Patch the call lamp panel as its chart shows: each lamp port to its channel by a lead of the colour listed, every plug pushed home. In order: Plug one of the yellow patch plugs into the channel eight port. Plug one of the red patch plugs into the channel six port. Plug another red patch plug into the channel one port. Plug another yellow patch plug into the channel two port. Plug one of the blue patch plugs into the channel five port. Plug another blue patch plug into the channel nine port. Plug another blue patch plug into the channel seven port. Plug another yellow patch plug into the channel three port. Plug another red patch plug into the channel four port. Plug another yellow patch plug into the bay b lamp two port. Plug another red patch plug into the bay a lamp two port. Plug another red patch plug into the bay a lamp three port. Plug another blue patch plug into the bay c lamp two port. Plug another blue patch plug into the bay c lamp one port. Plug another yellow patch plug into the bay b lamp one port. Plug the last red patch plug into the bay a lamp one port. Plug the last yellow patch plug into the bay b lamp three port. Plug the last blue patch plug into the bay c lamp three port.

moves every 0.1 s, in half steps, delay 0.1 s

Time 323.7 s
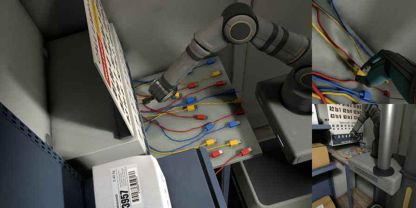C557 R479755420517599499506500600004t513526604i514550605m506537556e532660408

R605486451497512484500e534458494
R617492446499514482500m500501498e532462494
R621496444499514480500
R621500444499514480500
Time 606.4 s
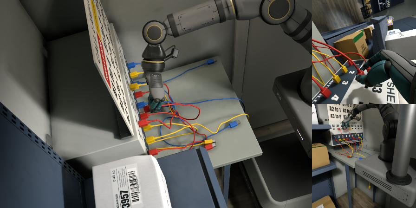C557 R466698373458590488524498403004t513528604i513551605m505538552e554654414

R488496499494502502500
R486498497
R486498497
R486500497
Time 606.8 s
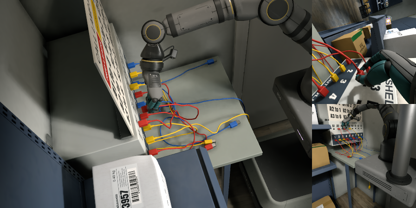C557 R464698372457589486524496403004t513528604i513551605m505538552e553655414

R486498497
R488498497
R488498497
R488500499
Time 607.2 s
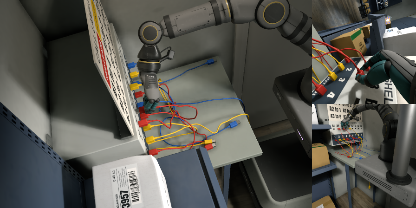C557 R463697372457589486524496403004t514528604i513551605m505538552e551657413

hold
Rt499511497i501488496
hold
hold
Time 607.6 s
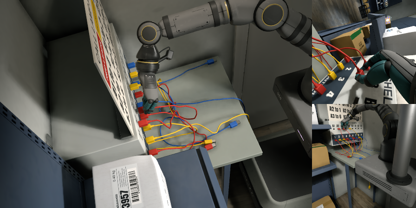C557 R462697372457589486524496403004t514528604i513551605m505538552e550658413

hold
R492502501t500520492i504479491m500500501
R490500503t502532483i507468481
R488502505t503535480i508466478
R486502505i508465478
R484500507
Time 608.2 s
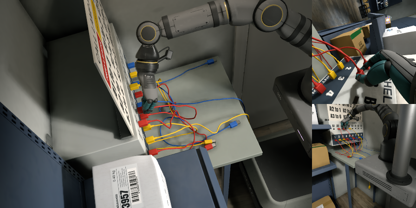C557 R461697372457589486524496403003t514529603i513551605m505538553e549659413

R480500507i508465477
R476502508
R474504506
R472504504
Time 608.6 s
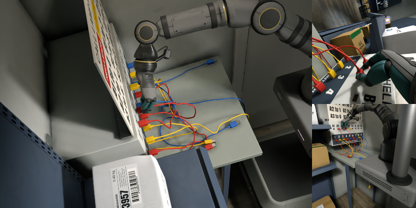C557 R460697372458589485524496403002t514530603i514551605m505538553e548661412

R472504502
R474502502
R476502502
R478504501
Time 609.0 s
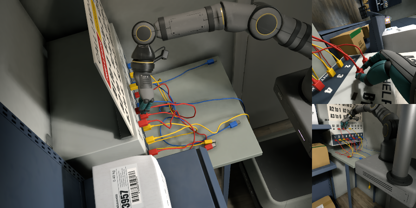C557 R459697372458589485525496403002t516530603i514552605m505538553e545664410

hold
hold
hold
R484504503t499527486i505469483m500500499
R486504503t498518492i503478490
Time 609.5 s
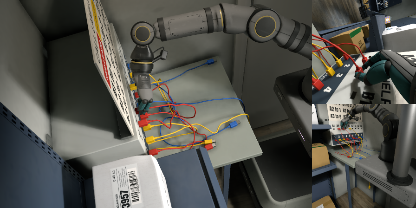C557 R458697372458589485525496403002t518531603i514552605m505538553e545665409

R492504501t499507498i501492498m500500499
R498504498t499499500i499500500m500500501
R502504496t499498500i499500500m500500501
R508502495t499499500
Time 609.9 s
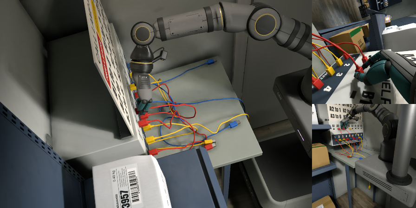C557 R458697372457589486524496403004t519529603i514554606m505538553e546664410

R512500497i500500499
R512498499t500497500i500504500
R512492501t498494500i500505500m500499504
R516484503t496493500i499503500m500500505
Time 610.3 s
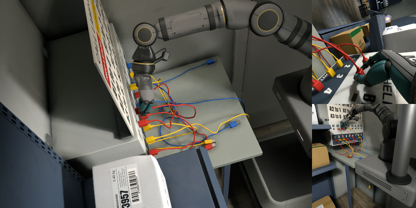C557 R459697371457589486523496403009t517525604i514556605m505538553e547661411

R527470508t495495501m500500505
R543460513t497498501m500500505
R564456524502500498500m500500502
R583460537502502494500m500500502
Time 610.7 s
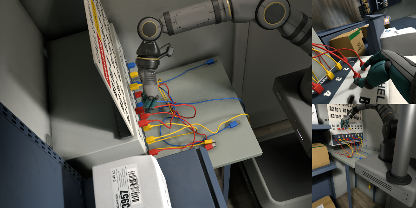C557 R463693372457589486523496403015t513520604i513558605m505537560e551657413

R600478552503504490500
R608500565505506488500
R609530575505506484500m500500501
R601558578507506484500
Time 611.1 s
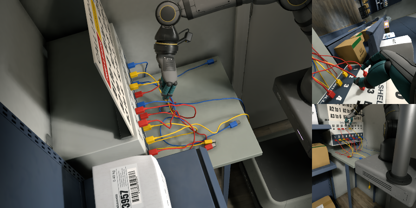C557 R479690380460591489521497402015t513520605i513558605m506537561e565646416

R587586578507506482500
R575604577507508482500m500499501
R563608570505508484500
R552602563505506486500
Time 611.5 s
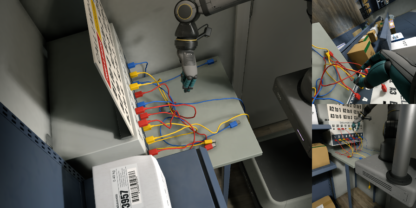C557 R493703393468594493517498401015t513520605i513558605m506537562e575640417

R541582549505504488500
R530562536
R517536521504502494500
R509518509
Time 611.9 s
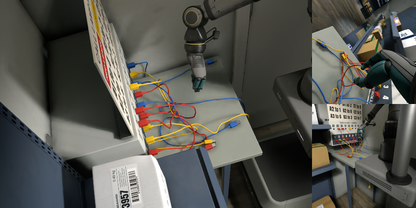C557 R499716400473596496514500401014t513520605i513558605m506536562e577641420

hold
hold
hold
hold
B497500500
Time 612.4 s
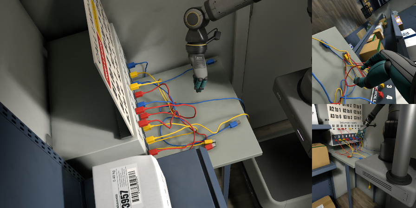C557 R500717401475597497514500401014t513520605i513558605m506536562e577641420

B486500500
B472500500
B458500500
B447500499
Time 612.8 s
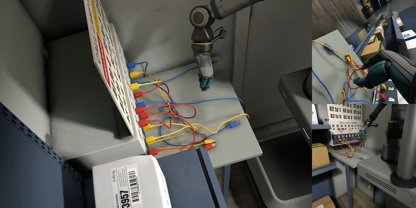C557 R507717403475597497514500401014t513520605i513558605m506536562e582641421

B440500499
B438500499
B439500500
B445500500
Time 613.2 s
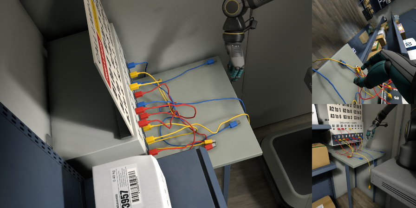C557 R532717409475597497514500401014t513520605i513558605m506536562e605641427

B455500499
B468500499
B482500500
hold
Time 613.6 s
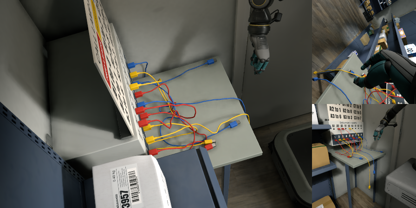C557 R549717412474597497514500401014t513520605i513558605m506536562e624641431

hold
hold
hold
hold
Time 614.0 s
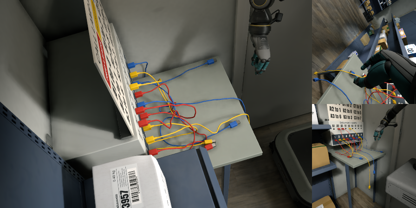C557 R549717412475597497514500401014t513520605i513558605m506536562e625641431

hold
R500502500
R502516500502504504500
R506534500503508512500
R514568499506514524500
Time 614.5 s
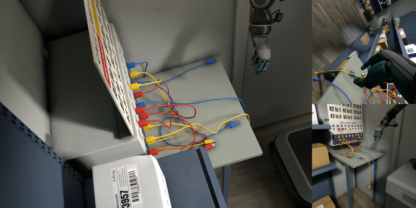C557 R549718412474597497513500401014t513520605i513558605m506536562e626641431

R520600501506522534500
R526632500507528544500
R530652502509532548500e522542599
R532646502509530546500e530592658
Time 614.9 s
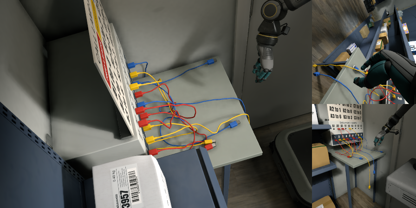C557 R550731412459591502503504400014t513520605i513558605m506536562e629640432

R528628500509526540500
R520606497506522536500
R507600491504522538500
R499608488503524542500
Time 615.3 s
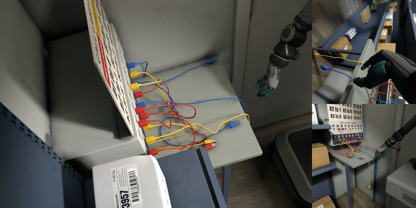C557 R555753413442580513488507401014t513520605i513558605m506536562e633658459

R495616484501526544500
R493622480501524542500e556750524
R491620481500520534500e539706489
R489606481500512524500e519648477
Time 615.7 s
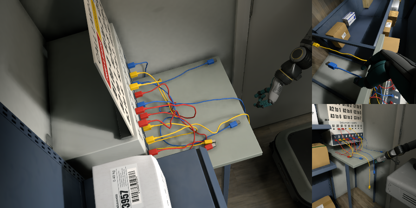C557 R554770412428565522474504404014t513520604i513558605m506536562e644699474

R489588485e504600476
R491566491500502506500e495558482
R494544494e489530489
R498526496e492514495
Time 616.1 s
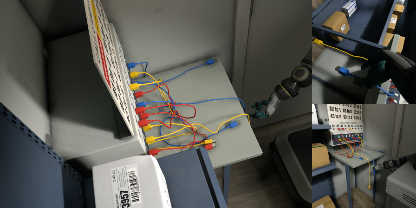C557 R552784410422557526469501405014t513520604i513558605m506536562e646719471

R498512498e494504498
Re498502500
hold
hold
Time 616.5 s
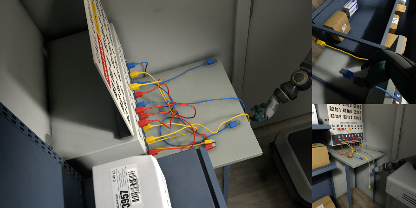C557 R552788410422557526468501405014t513520605i513558605m506536562e644721470

hold
R492506503
R484514505500502500500e484502497
R474522508e472504494
R469528510e465506492
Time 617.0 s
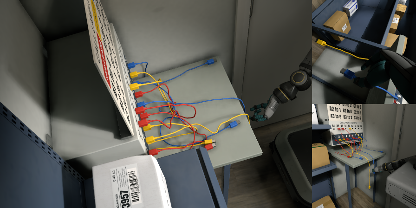C557 R551788410422557527468501405014t513520605i513558605m506536562e644721470

R470528508e468504494
R476522508
R486514505
hold
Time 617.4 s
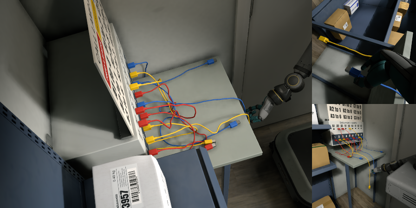C557 R546793411423557527468501405014t513520605i513558605m506536562e639722469

hold
Rt500503500i500498500
Rt500505500i500496500
hold
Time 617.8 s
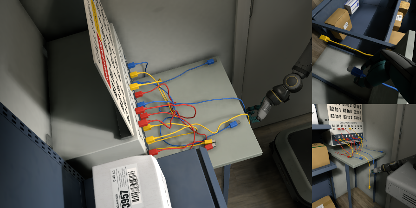C557 R546794412422557527468501405013t513521605i513557605m506536562e638722468

Rt500505500i500496500
Rt499504500i500496500
Rt499504500i500496500
Rt500501500i500499500
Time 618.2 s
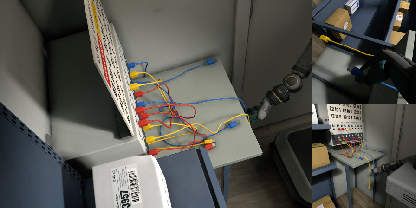C557 R546794412423557527468501405006t513526605i513553605m506536562e638722468

Rt501505498i501495498m500500499
Rt502510496i502490496m500500497
Rt501513495i502487495
Ri502489496m500500497
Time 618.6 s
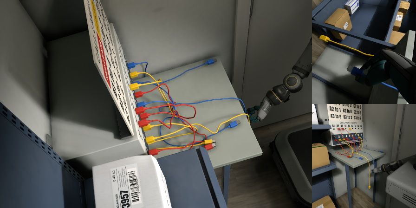C557 R546794412423557527468501405004t513527604i513551605m506536560e638722468

Rm500500497
hold
Rm500500497
hold
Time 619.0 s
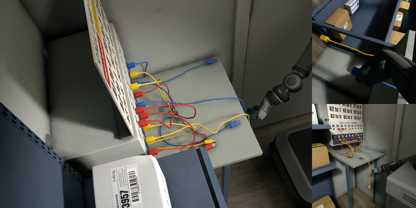C557 R546794412423557527468501405003t513528604i514551605m506536557e638722468

hold
R500492502500500496500t502512496i501488496m500500498
R500480504497498488500e471448512
R502460506492496476500e447398517
R503440508488494465500m500501499
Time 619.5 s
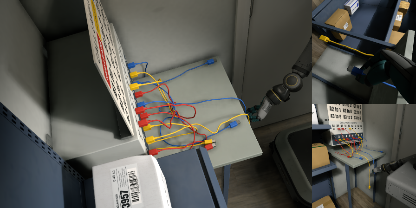C557 R546793412424559527468501405003t513528604i513551605m506537554e637720469

R503418512483494453500
R503402512478496443500
R499388514478498433500
R497378514477500429500
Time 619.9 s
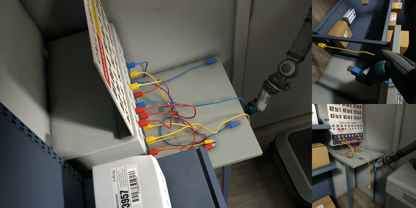C557 R547783414437576519471500404004t513528604i513551605m506537553e627695470

R493372514475504427500
R491370513473510428500
R487372513471520430500
R487376513470528434500
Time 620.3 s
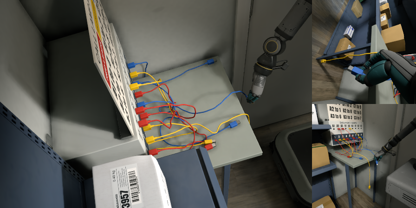C557 R548765416470595508469499405004t513528604i513551605m506537553e619665458

R487380515470536438500
R489386515470544442500
R489396517475550448500
R491404517477556455500
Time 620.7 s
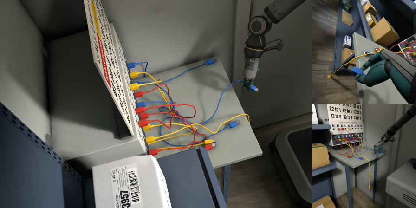C557 R547746417504600495453497412004t513528604i513551605m506537553e618654447

R495412518480564467500
R499418518482570475500
R501424518483574483500
R503428516481574487500
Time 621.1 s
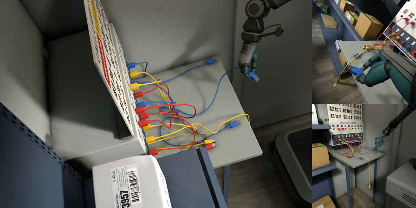C557 R547732419520596479427500432004t513528604i513551605m506537553e621648442

R503434516479570489500
R503440516479564491500
R503452514482550493500
R501466510486536497500
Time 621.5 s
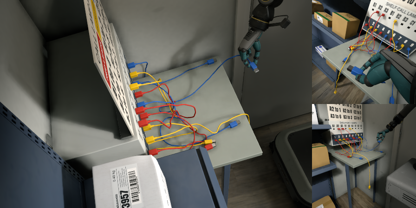C557 R547721421515591462406500465004t513528604i513551605m506537553e630640435

R500480506490522499500
hold
hold
hold
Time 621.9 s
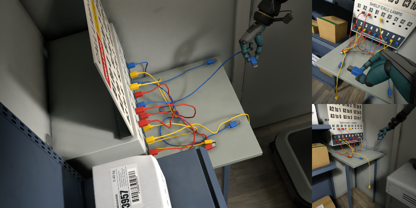C557 R547716422509588454402500480004t513528604i513551605m506537553e633638431

hold
hold
B503500500
B513500500
B528500500
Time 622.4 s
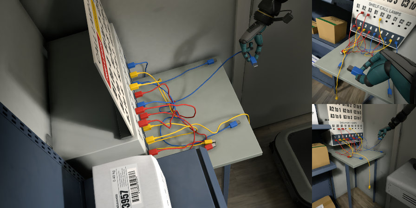C557 R547716422509588454402500481004t513528604i513551605m506537553e633638431

B542500500
B553500500
B560500500
B562500500
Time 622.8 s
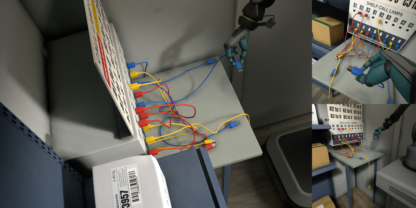C557 R532716419509588454402500481004t513528604i513551605m506537553e618638428

B560500499
Rt501511497m500500499 B555500499
B546500500
B533500500
